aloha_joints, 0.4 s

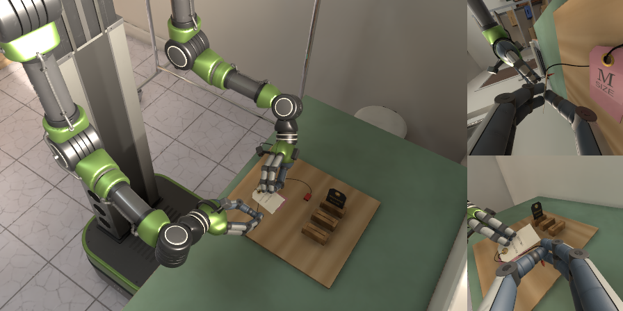R joints 8 -4 90 75 -98 11, 513 -66 920, 60 71 -37, 75 -66 -6, 0, tips 0 -4 145, 12 2 147, -12 1 147. L joints 2 -6 94 40 -66 -101, 493 37 904, 23 -96 -17, 35 25 -90, 0, tips 0 6 145, 12 -7 146, -12 -7 146. Torso joints 696. Base. Camera 786 -572 1865, -35 52 -78, 82 58 1
[0.037, -0.112, 1.637, 0.705, -1.144, -1.771, 0.00, 0.000, 0.006, 0.145, 0.012, -0.007, 0.146, -0.012, -0.007, 0.146, 0.142, -0.062, 1.566, 1.305, -1.709, 0.189, 0.00, 0.000, -0.004, 0.145, 0.012, 0.002, 0.147, -0.012, 0.001, 0.147, 0.696, 0.000, 0.000, 0.000]

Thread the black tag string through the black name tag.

[-0.044, -0.172, 1.781, 0.306, -1.217, -1.524, 0.00, 0.000, -0.004, 0.140, 0.012, 0.002, 0.141, -0.012, 0.001, 0.143, 0.144, -0.070, 1.657, 1.306, -1.742, 0.220, 0.00, 0.000, 0.009, 0.138, 0.012, -0.010, 0.141, -0.012, -0.010, 0.141, 0.696, 0.000, 0.000, 0.000]
